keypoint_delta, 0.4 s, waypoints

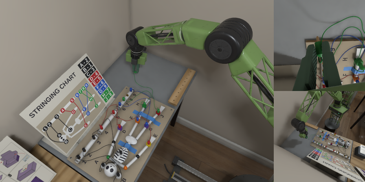R -10 868 801, -4 99 -10, 95 0 -30, 11. Base. Camera 979, 0 80 60, 100 0 0

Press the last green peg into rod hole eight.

R484532458460462407435462408 B500500500
